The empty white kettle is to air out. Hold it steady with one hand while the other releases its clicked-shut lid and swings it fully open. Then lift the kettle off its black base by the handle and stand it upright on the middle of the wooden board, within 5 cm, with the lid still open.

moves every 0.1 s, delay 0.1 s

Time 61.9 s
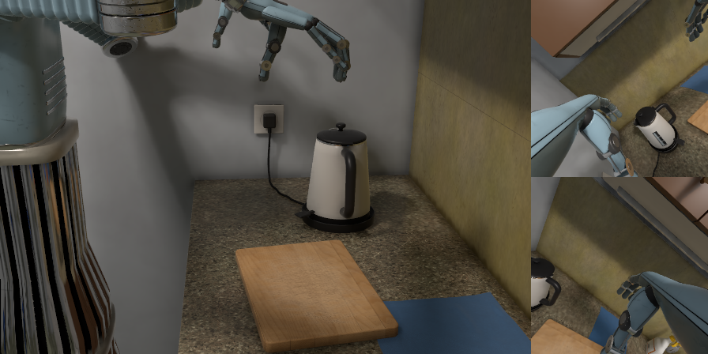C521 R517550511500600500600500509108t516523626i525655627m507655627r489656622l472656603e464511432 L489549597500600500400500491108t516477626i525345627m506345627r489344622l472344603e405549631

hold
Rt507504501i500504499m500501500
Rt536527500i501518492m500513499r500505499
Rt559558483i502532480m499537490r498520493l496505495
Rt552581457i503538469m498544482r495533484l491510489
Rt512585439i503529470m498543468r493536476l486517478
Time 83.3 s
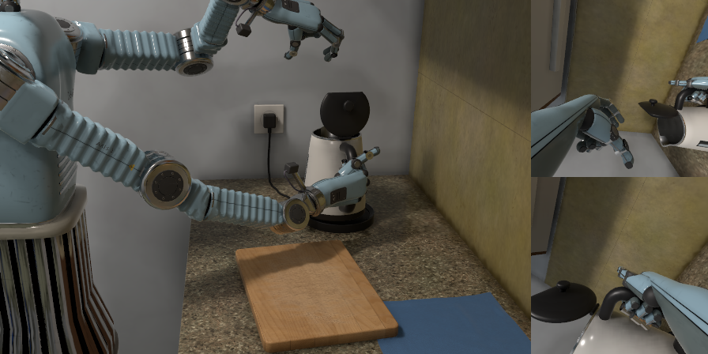C521 R550610572493479597600494505000t562635567i524566564m506566556r488565556l469573570e454596497 L523552585496583556400501492069t516454628i526368627m507368627r491437572l479440563e456557607

R498474500i500501497m500501498r500501499e495512486 L482492517486499500500e483496523
R498478500t497501499r500501499l500500499e498507489 L486494513490500500500e485494520
R499485500m500501498r500501499e500503494 L492496507494500500500e490495513
Rt498500500i501501498m500501498r500501499e500500498
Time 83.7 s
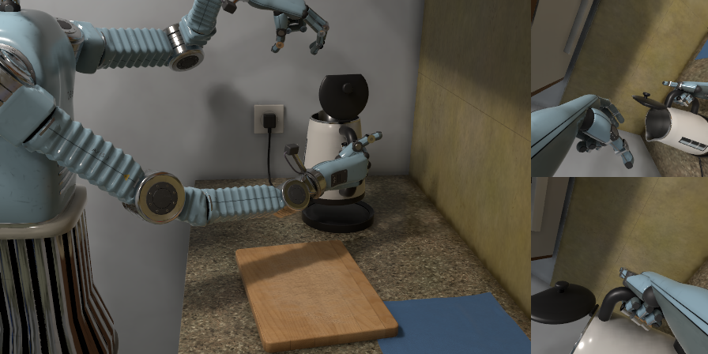C521 R549600573494478597600493505000t557637565i523565562m506566555r488564555l469573569e452601491 L516550591497592539400500492069t516454628i526368627m507368627r491437572l479440563e448555617

Rt499500500l500500499
Ri500501498m500501498r500501499
hold
R498497500502500501500i500501498r500501499l500500499
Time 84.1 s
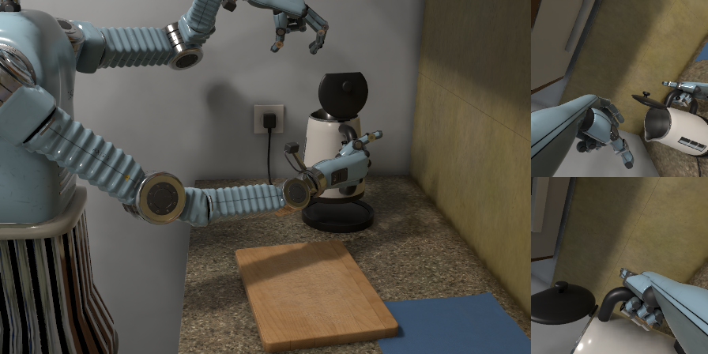C521 R550600572494478597600493505000t556637565i524565562m506565554r488564554l469573568e452601490 L516550591497593538400499492069t516454628i526368627m507368627r491437572l479440563e447555618

Ri500501498 L498499499
Rr500501499 L497499499
Ri500501498l500500499
Rr499501499
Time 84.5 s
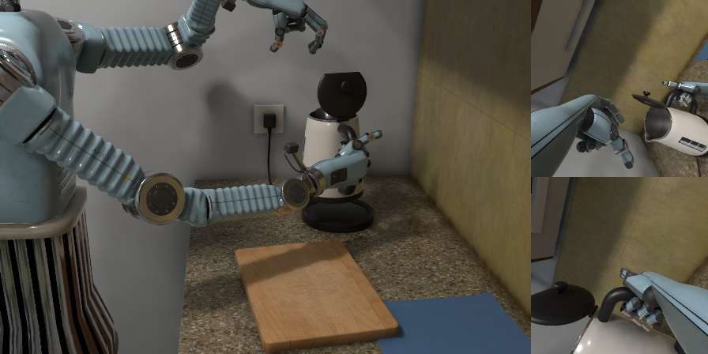C521 R549600572494477597600494505000t556637565i523565561m506565554r488564554l469573567e452601490 L516550591496593538400499492069t516454628i526368627m507368627r491437572l479440563e447555618

Ri501501498
Rr500501499
R498497496i500501498
R496497485501501501500r500501499
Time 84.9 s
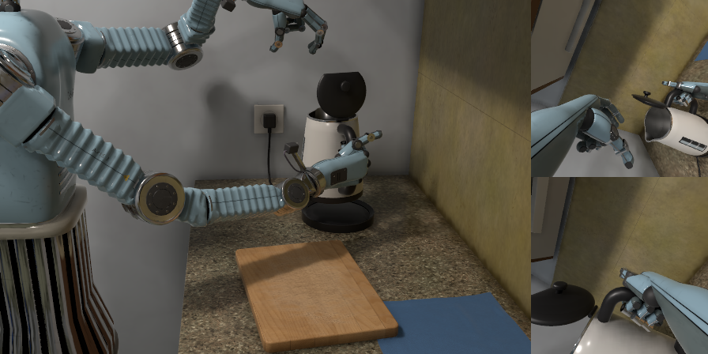C521 R549600572494477597600494505000t556637565i524564561m506565554r487563553l469573567e452601490 L516550591496593538400499492069t516454628i526368627m507368627r491437572l479440563e447555618

R493498473501502501500e486519478
R489498462502503501500e480523473
R487497455502504501500r500501499e477523468
R486496452502504501500l500500499e477520464
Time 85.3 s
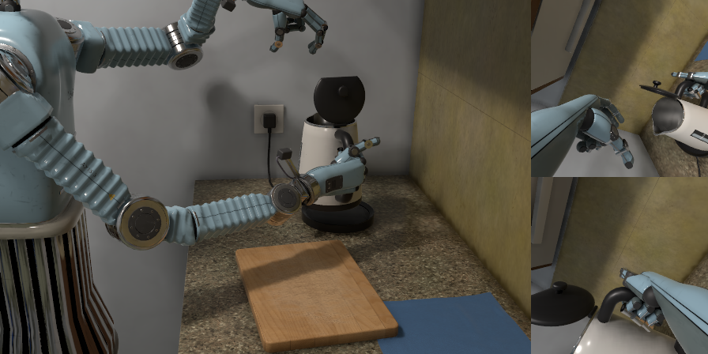C521 R546600559498477597600495501000t556637565i523564561m506565554r487563553l469573567e446609481 L516550591496593538400499492069t516454628i526368627m507368627r491437572l479440563e447555618

R486497450502503501500e479516461
R485497449502503500500
R485497449502503500500
R486497449502503500500r500501499
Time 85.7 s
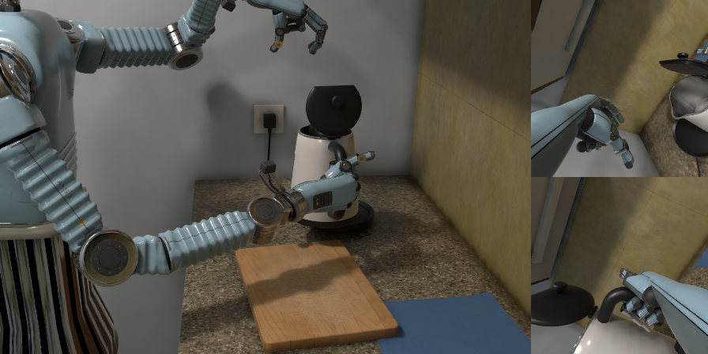C521 R541600536504477597600495494000t556637565i523564561m506565554r487563553l469573566e436616464 L516550591496593538400499492069t516454628i526368627m507368627r491437572l479440563e447555618

R486497449502504500500e475506471
R486497449502504501500 L499499500
R486497450502504501500
R487498451502504500500
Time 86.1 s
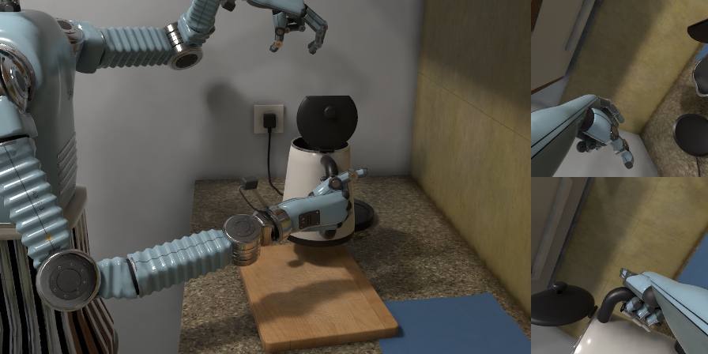C521 R535600514511477597599496488000t556637565i523564561m506565554r487563553l469573566e426618448 L516550591496593538400499492069t516454628i526368627m507368627r491437572l479440563e447555618

R488501455502503500500
R490505462
R492510470502501500500
R493514475
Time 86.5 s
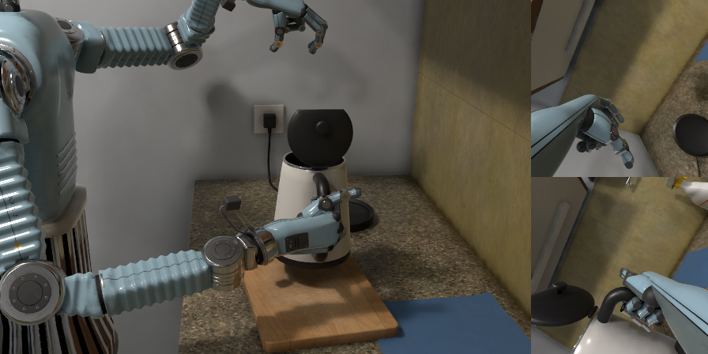C521 R531602495514477596599496484000t556637565i523564560m506565554r487563553l469573566e416618439 L516550591496593538400499492069t516454628i526368627m507368627r491437572l479440563e447555618

R494515481
R497512488
R498509494
R499507498r500501499
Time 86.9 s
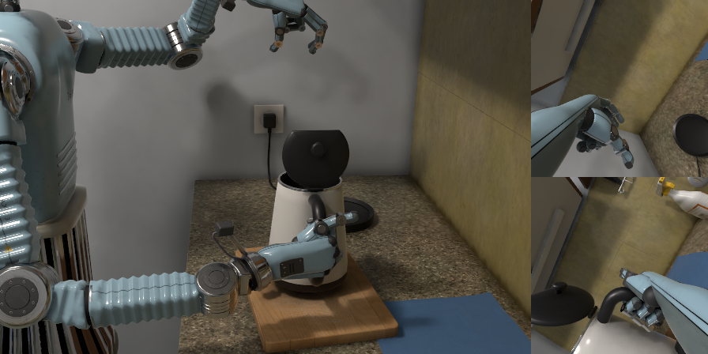C521 R529609488515476596599495484000t556637565i523564560m506565554r487563553l469573566e412620441 L516550591496592538400499492069t516454628i526368627m507368627r491437572l479440563e447555618

R499507500
R499506500
R499505500
hold
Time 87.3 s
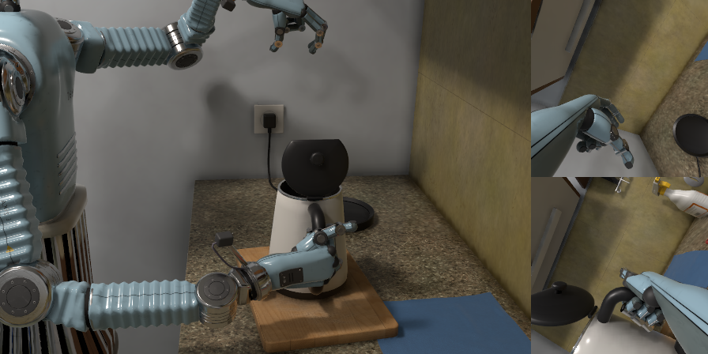C521 R529612487515476596599495484000t556637565i523564560m506565553r487563553l469573566e411621443 L516550591496592538400499492069t516454628i526368627m507368627r491437572l479440563e447555618

hold
hold
R500500500
R500501499500500500500i500501501m500500501r500500502l500500501
Rt504499501i500506521m500502525r501502524l500505512
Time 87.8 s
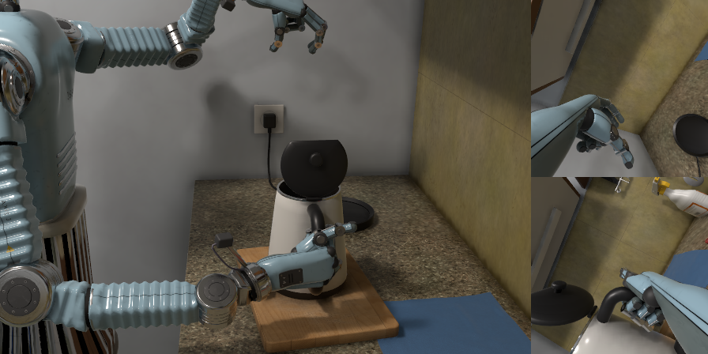C521 R529613487515476596599495484000t556637565i523564560m506565553r487563553l469573566e411622444 L516550591497592538400499492069t516454628i526368627m507368627r491437572l479440563e447555618

R501501498500500501500t507498502i500532546m500526555r500527552l499517526
R501501497t508497502i500551546m499563560r499556554l496529526
Rt506497502i501550527m500555537r498552533l498523515e501498495
R500500498i501529505m500532511l499511504
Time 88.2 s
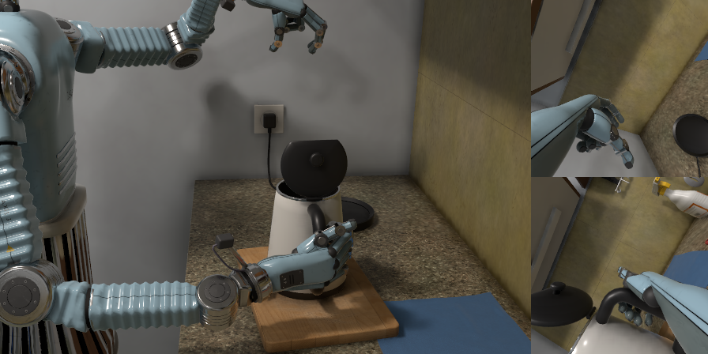C521 R529613487514476596599495484000t563635567i523592606m505590609r488588605l468589592e412621444 L516550591497592538400499492069t516454628i526368627m507368627r491437572l479440563e447555618

R500500497i501513501m500514501r499511501l500507502
R500500497m500509500l499505501
R500500497
R500500497i500501500r500501500
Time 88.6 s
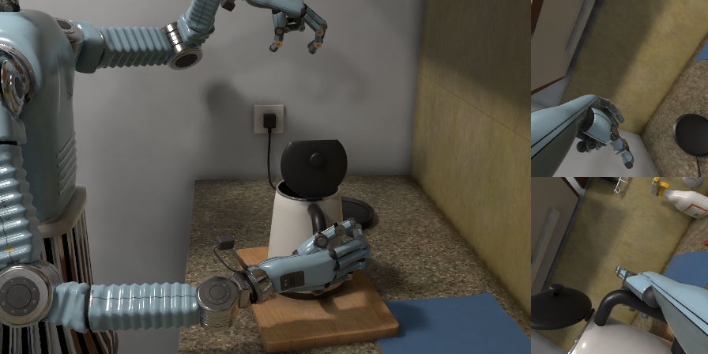C521 R529613486515476596599496484000t566633568i524622613m505627620r486620615l467605598e412621442 L516550591497592538400499492069t516454628i526368627m507368627r491437572l479440563e447555618

R501500496
R501499495e501501503
R502499492e502501503
R503499486
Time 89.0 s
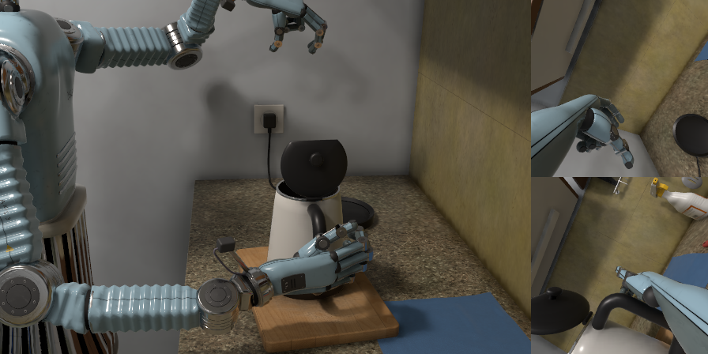C521 R530613484515476596599496484000t566633568i524623613m505629620r486621615l466606597e412621443 L516550591497592538400499492069t516454628i526368627m507368627r491437572l479440563e447555618

R504498480
R506496473
R508493469
R509489464
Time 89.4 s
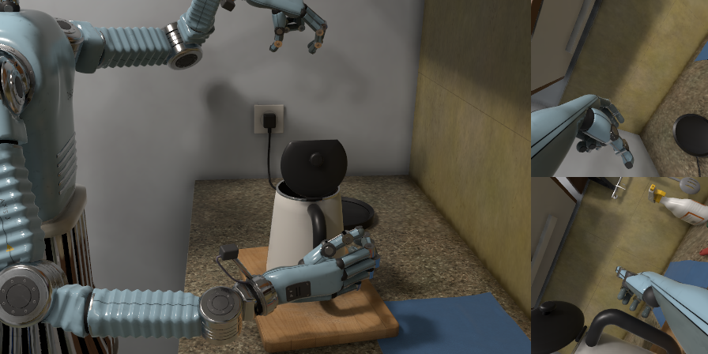C521 R532612475515476596599496484000t566633568i524623613m505629620r486621615l466606597e414619440 L516550591497592538400500492069t516454628i526368627m507368627r491437572l479440563e447555618

R508487465
R507486471
R505489480
R502493491
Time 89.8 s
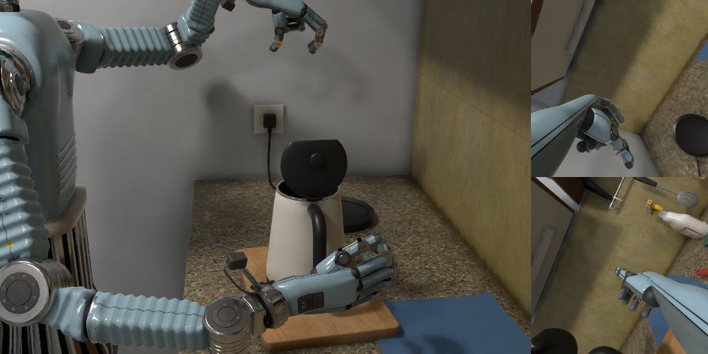C521 R536607461514476596599496484000t566633568i524623613m505629620r486621615l466606597e419614433 L516550591497592538400500492069t516454628i526368627m507368627r491437572l479440563e447555618

hold
hold
hold
hold
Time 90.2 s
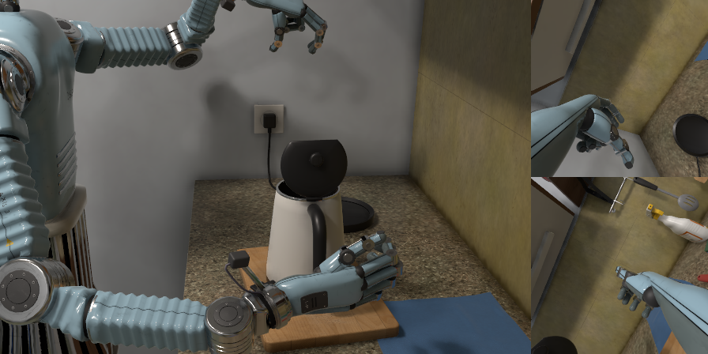C521 R536605458515476596599496484000t566633568i524623613m505629620r486621615l466606597e419613432 L516550591497592538400499492069t516454628i526368627m507368627r491437572l479440563e447555618

hold
hold
hold
hold
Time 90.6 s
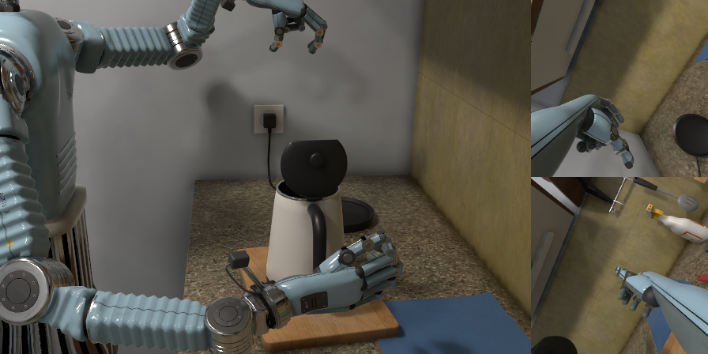C521 R536605458515476596599496484000t566633568i524623613m505629620r486621615l466606597e419613432 L516550591497592538400499492069t516454628i526368627m507368627r491437572l479440563e447555618

hold
hold
hold
hold
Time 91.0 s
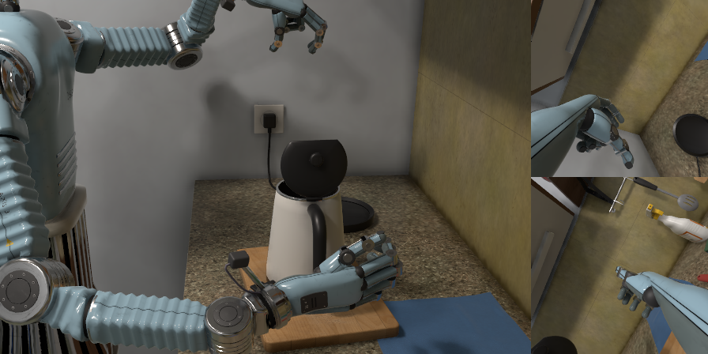C521 R536605458515476596599496484000t566633568i524623613m505629620r486621615l466606597e419613432 L516550591497592538400499492069t516454628i526368627m507368627r491437572l479440563e447555618

done
